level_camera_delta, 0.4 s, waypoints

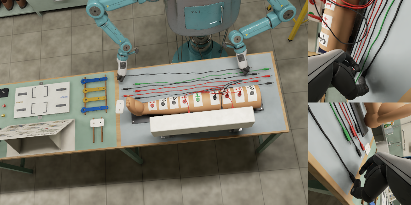R -449 1788 770, -45 89 -1, 3 0 -100, 8, tips 17 30 106, 18 63 108, 6 43 74. L 311 1797 783, 45 89 0, -1 0 100, 8, tips 18 -30 106, 18 -64 108, 6 -43 74. Base. Camera 1808, -12 94 31, 99 13 0

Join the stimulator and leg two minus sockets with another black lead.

R500518500500500500501t500500500i500500500m500500500 L500506516500500500501t500500500i500500500m500500500
